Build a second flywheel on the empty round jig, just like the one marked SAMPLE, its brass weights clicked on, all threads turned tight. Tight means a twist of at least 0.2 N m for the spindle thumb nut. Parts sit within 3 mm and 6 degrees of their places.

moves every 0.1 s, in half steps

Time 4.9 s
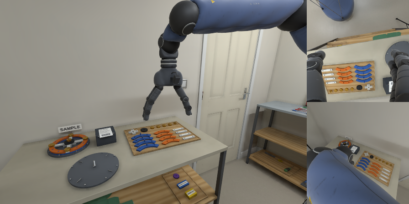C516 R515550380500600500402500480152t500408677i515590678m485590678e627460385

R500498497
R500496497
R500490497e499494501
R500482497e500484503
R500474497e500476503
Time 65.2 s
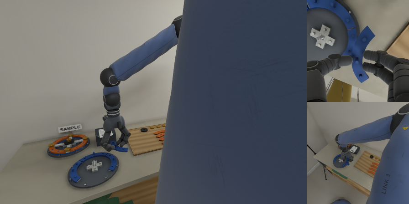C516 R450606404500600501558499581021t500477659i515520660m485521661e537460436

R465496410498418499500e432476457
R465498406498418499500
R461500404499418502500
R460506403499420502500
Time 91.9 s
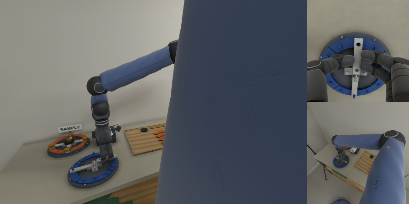C516 R440615397501600498542498409010t500482659i515515661m485515661e531487436

R499506497499502497500
R500508496
R500508496
R499508497
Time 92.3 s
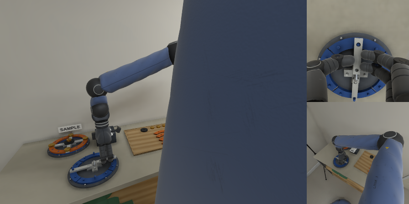C516 R441617397502600498542498409010t500482659i515515661m485515661e530489436

R499508497
R499508497
R499508497
R501506498
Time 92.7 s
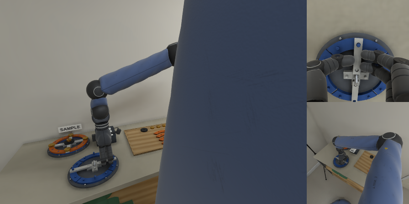C516 R440619397502600498542498409010t500482659i515515661m485515661e530490436

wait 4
R499500497t500507496i500496497m500495498
R499502497t500502498i500498499m500498499
R499500497t500499500i500501500m500501500
R499498497t500498500i500502500m500502500
R499496497t500496500i500504500m500504500
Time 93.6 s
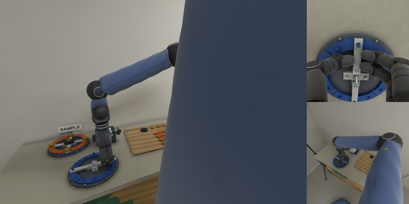C516 R441619397502600498542498409012t500481659i515516660m485516660e530490436

R499492497i500505500m500505500
R499482497t500498500i500503500m500503500
R501472498
R512454506t500501500e516468508
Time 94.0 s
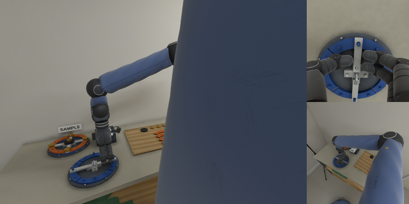C516 R441616397502600498542498409019t500478659i515520661m485520660e531488436

R527442518
R555448542
R584470561500502500500
R599484575e608484544
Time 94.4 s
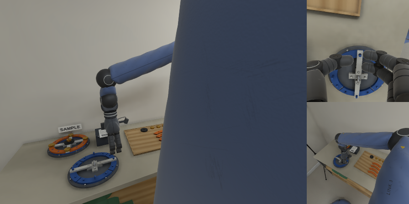C516 R452607405501600499541498409018t500479659i515520661m485520661e544481442

R601492576e609484537
R599496575e609488533
R600498573501502498500e612494530
R599496575e609494524
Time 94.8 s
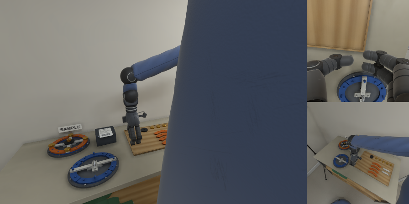C516 R474605422500600499541499409018t500479659i515520661m485520660e569478449

R600500573e607498519
R600498576500502500500e610496513
R600498576
R601498576503502499500
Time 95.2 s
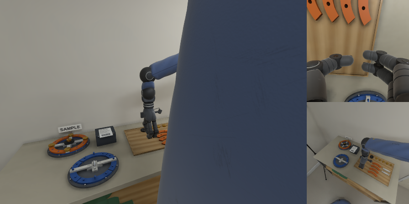C516 R496606438500600499540499408018t500479659i515520661m485520661e593476452

R601498576503502499500
R599496575e599496495
R600496573500502500500e595492490
R600496573
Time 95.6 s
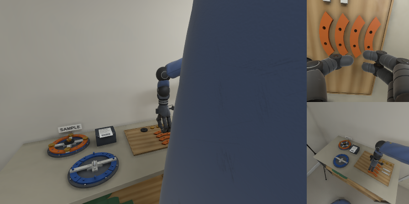C516 R518606455500600499539499408018t500479659i515520661m485520660e616475451

R601496576
R600500573503502499500
R596504571e573506484
R585512561e559506485
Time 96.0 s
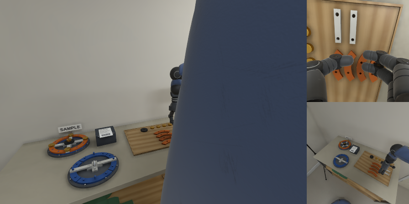C516 R540607471500600500538500407018t500479659i515520661m485520661e635476447

R570522552e544512489
R544536532
R520542514
R505536503501502498500
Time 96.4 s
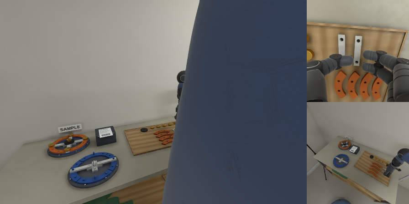C516 R550614479500600500538500407018t500479659i515520661m485520661e640479446

R501520498
R500506496
R500500496502500501500
hold
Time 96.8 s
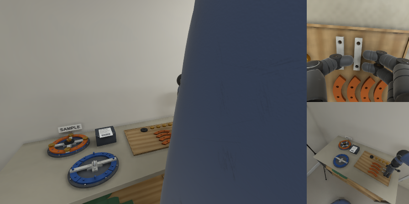C516 R551617480500600500537500407018t500479659i515520661m485520660e640481446

hold
R499504497
R499514497
R500520496
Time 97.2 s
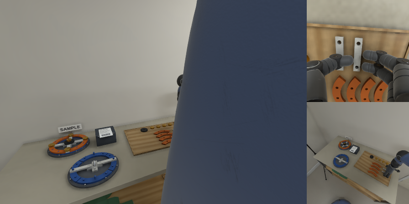C516 R551619479500600500537500407018t500479659i515520661m485520661e640482446

R500518496
R499512497
R499506497
R499502497
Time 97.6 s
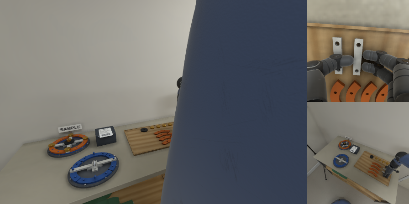C516 R550622480500600500537500407018t500479659i515520661m485520660e639484446

hold
hold
Rt500503500i500495499m500495499
Rt500504500
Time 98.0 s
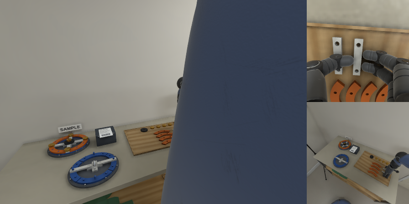C516 R550623480500600501537501407016t500480658i515519660m485519660e639484446

Ri500495500m500495500
Rt500499500i500499500m500499500
Rt500501499i500498499m500498499
Rt500502499
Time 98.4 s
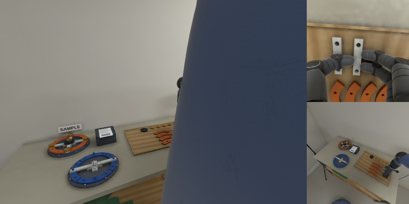C516 R550623479500600500537500407012t500481658i515516660m485516660e639484446

Rt500503499i500498499m500498499
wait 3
R499486497
R498472495e503484499
R493446492500506500500i500498499m500498499
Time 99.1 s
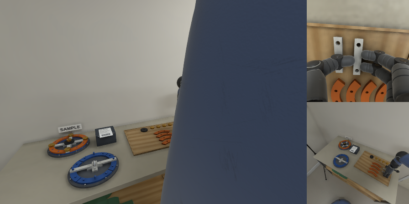C516 R550620479500600500537500407011t500482658i515516660m485516660e640482446

R484426483500512500500t500503499i500497499m500497499
R456430459500518500500t500504499
R424446432500524500500t500504498m500496498e452482511
R406468416499530497500t500505497i500496498
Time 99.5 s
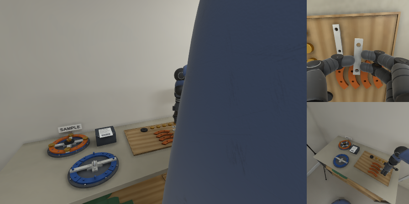C516 R541607471499600501524501403011t500482659i515515660m485515660e637477447

R401486413499532497500t500506497i500495498m500495498
R400496411500534500500e417510518
R402498410500536500500e413510516
R403496408500538500500t500507496i500494497m500494497e408514514
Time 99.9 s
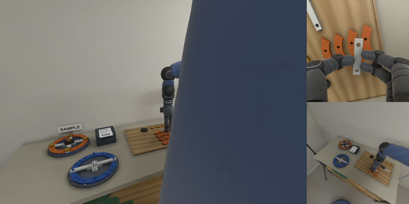C516 R520606453500600501499501400010t500482659i515515660m485515660e618477451

R404498411499538502500e403518509
R401498412499538502500e402518506
R401496412499540502500e400518503
R400498409500540500500e393520499
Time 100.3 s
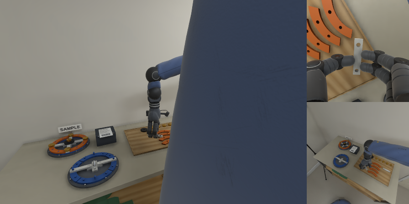C516 R499606435500600501470501405010t500482659i515515660m485515660e596480452

R402498410500540500500e391522494
R402498410499540502500e382494485
R402498410499540502500e379482479
R402494410499540502500e383498474
